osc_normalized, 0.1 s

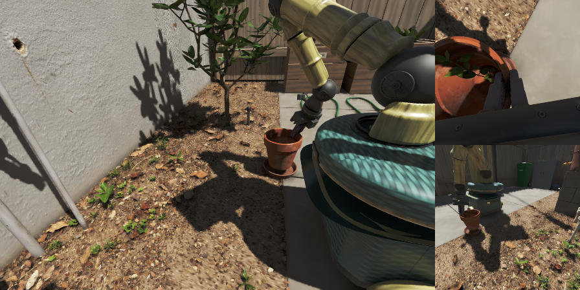R 191 -363 173, 28 -27 -92, -76 -64 -4, 10. Camera 316 453 586, 23 -83 -51, -97 -24 -6

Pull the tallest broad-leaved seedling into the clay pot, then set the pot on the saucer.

[0.007, -0.002, 0.000, 0.000, 0.000, -0.001, 1.00]
